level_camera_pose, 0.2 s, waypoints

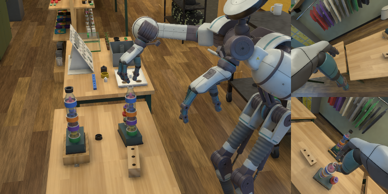R -83 745 1680, 1 100 -2, -88 0 -48, 20, tips 22 37 154, 34 78 155, 9 76 155. L 188 621 1107, -1 100 -1, 90 1 43, 119, tips 22 14 152, 30 -130 154, 6 -130 154. Base. Camera 1123, 0 45 89, 100 1 0
R479686670501600498412500452020t500500500i500500500m500500500 L547655527499600499590501543119t500500500i500500500m500500500 B500500500

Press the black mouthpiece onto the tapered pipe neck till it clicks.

R479686670501600498412500452010t500505500i500494500m500494500
